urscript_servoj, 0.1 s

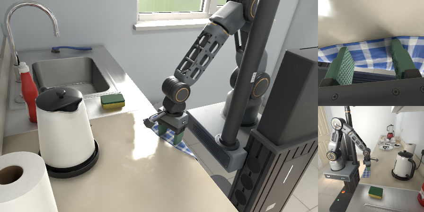R joints -94 17 127 0 36 -18, 36 354 13, 0 0 -100, 93 37 0, 60. Torso joints 500. Camera -525 713 557, 74 -40 -54, -44 -90 7
servoj([-1.6386, 0.2988, 2.2152, -0.0001, 0.6234, -0.3148])
rq_move(93)
set_torso([0.500])

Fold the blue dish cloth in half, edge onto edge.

servoj([-1.6394, 0.3055, 2.2170, -0.0077, 0.6216, -0.3097])
